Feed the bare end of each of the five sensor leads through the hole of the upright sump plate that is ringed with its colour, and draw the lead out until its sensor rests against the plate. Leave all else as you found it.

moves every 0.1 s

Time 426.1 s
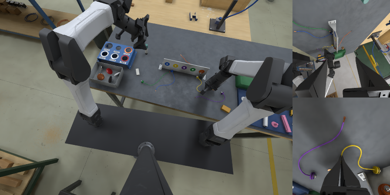C568 R598667333511599508447499585001 L498611380578562504515474596075

R497476504504486498500
R495466506505480497500
R491464510507477496500
R487473513509476496500
R482482512508476497500
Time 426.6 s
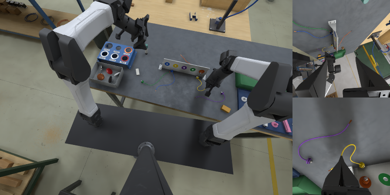C568 R594657334511598517423498564000 L498611380578562504515475596075

R479490510507477497500
R477496507506477498500
R475499506505477498500
R475499507505477498500
R475497509506477498500
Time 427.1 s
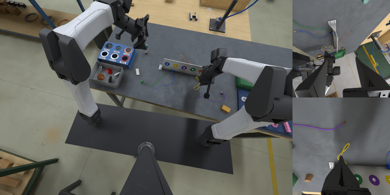C568 R585656338507596527407497536000 L498611380578562504515475596075

R476496509507477499500
R477496509507477500500
R477497509507477500500
R476497509507477500500
R476498509506477500500
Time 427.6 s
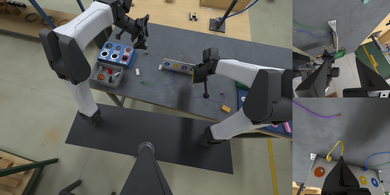C568 R574656342495593536400496498000 L498611380578562504515475596075

R476501508505478501500
R476504507504478501500
R476503510505477502500
R475502513505477502500
R476501513505477502500
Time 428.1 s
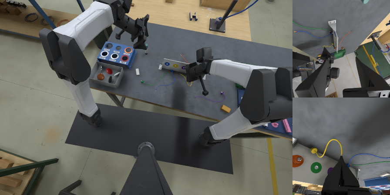C568 R565656345482590539406495467000 L498611380578562504515475596075

R475499514506477502500
R475498514506477503500
R475498514506478504500
R475499512505478504500
R476500509504479504500
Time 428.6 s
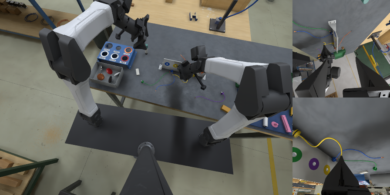C568 R553655349463586535425495434000 L498611380578562504515475596075

R483501506502485503500
hold
R496501501
hold
hold
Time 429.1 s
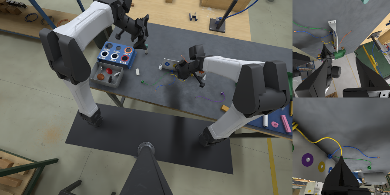C568 R551655350459585533431495428000 L498611380578562504515474596075

hold
hold
hold
hold
R497502503498506501500
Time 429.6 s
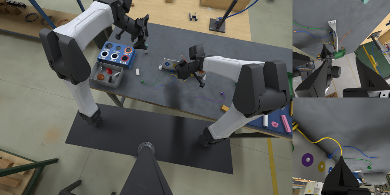C568 R551655350459585533431495428000 L498611380578562504515475596075

R496502505496514502500
R495503505495520503500
R495503504494521504500
R495505502494521505500
R495507500494522505500
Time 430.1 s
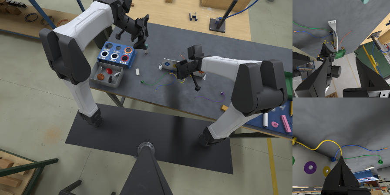C568 R549656350465586537413484454000 L498611380578562504515475596075

R495507500495522505500
R496507499495521505500
R496503499496520506500
R495498500497520507500
R495497501498521507500
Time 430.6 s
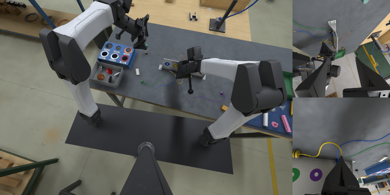C568 R547658351470586542405473486000 L498611380578562504515475596075

R495497501499521507500
R495496502500521508500
R495496503500521508500
R495496503501521508500
R495497502501521508500
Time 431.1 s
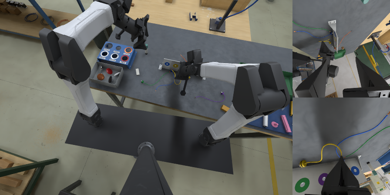C568 R546658351475584549409462519000 L498611380578562504515474596075

R496498501501521508500
R496498501502521508500
R496498502503520508500
R495498502503520508500
R495498502504521508500
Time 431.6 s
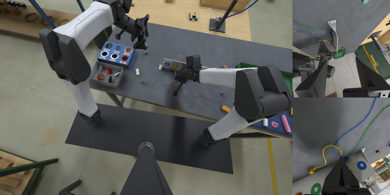C568 R544659352482580557426451546000 L498611380578562504515474596075

R495497501504521508500
R496497501505521508500
R496497502505519507500
R497497502504513505500
hold
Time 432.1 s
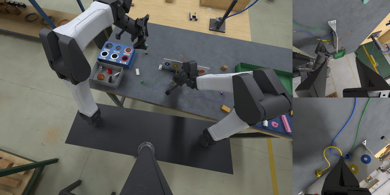C568 R543659352491577564446443561000 L498611380578562504515475596075

hold
hold
hold
hold
R499500508500500500500
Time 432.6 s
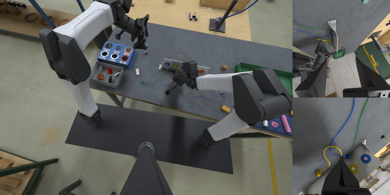C568 R543659352491577564446443561000 L498611380578562504515475596075

R499503514499500500500
R498504516
R499503513
R500503507
hold
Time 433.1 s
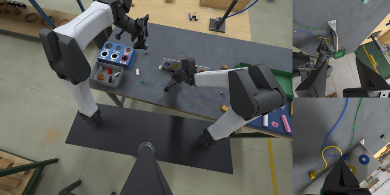C568 R542660357491577564446443562000 L498611380578562504515475596075

hold
hold
hold
R503497502500501499500
R504492502502502498500
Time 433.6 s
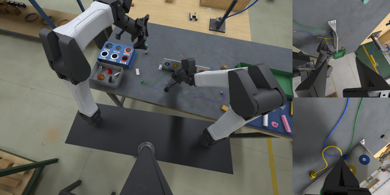C568 R542660357492577564446443562000 L498611380578562504515474596075

R504491502
hold
hold
hold
hold
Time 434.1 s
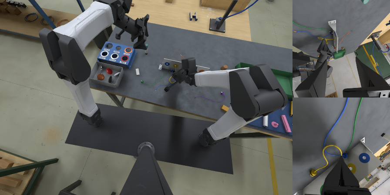C568 R543659357493576564446443562000 L498611380578562504515474596075

hold
hold
R501500500500499498500
R501506498499497497500
R502506498
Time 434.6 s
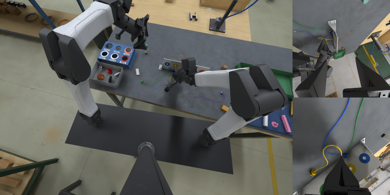C568 R543660357493576564444444561000 L498611380578562504515474596075

hold
hold
hold
R500499504502500500500
R499494509504501500500
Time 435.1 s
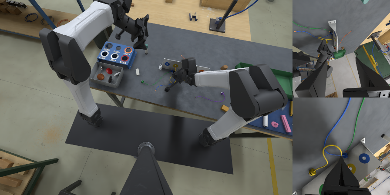C568 R543659358493575565444443560000 L498611380578562504515474596075

R498492511505501500500
R500492511505501500500
R499493510505501501500
hold
hold
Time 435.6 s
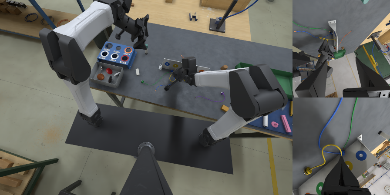C568 R543657360493572569445440558000 L498611380578562504515474596075

hold
hold
R498500503501500501500
R496502503501499501500
R496502506502500501500
R498501508503501501500
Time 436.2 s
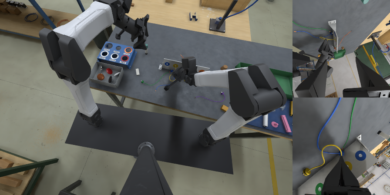C568 R542658360493572569445439557000 L498611380578562504515475596075

R499500509504501501500
R499499509504501500500
R498499507
hold
hold
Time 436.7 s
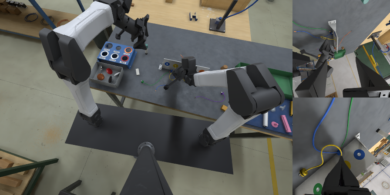C568 R542657363493569572445437555000 L498611380578562504515474596075

R501500507500498498500
R503500510499496495500
R503500511500492490500
R507500511502490487500
R508500512504488485500
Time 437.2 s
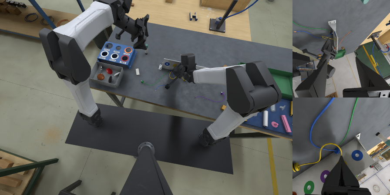C568 R543656366494569572433444548000 L498611380578562504515475596075

R508500512505487485500
R506499513507486486500
R505499512508486487500
R506500509508486488500
R507503506507486488500
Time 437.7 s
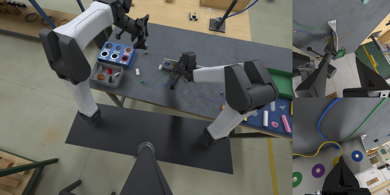C568 R546656370491562578414456525000 L498611380578562504515475596075

R508503506507488489500
R507502507505490492500
R505502505503494495500
hold
hold
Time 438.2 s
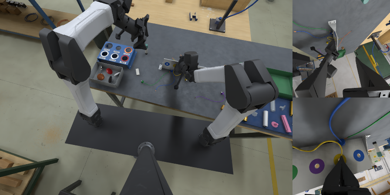C568 R548655372489558580408464513000 L498611380578562504515475596075

hold
hold
hold
R500500498500500500513
R499497495499500500516
